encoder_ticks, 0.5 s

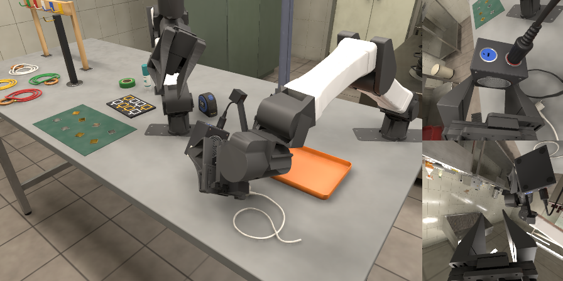R joints 19 -64 143 26 94 -27, 295 -256 228, 94 24 -25, -33 82 -46, 40. L joints 43 58 47 53 35 74, 338 -187 106, -40 -74 -54, -48 67 -57, 60. Camera 898 -97 488, -84 -11 -52, -11 99 -4
2259,1323,3673,2339,3120,1736,40,2541,2711,2578,2654,2452,2890,60

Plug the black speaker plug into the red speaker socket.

2096,1344,3668,2341,3104,1739,40,2588,2671,2605,2654,2514,2702,50
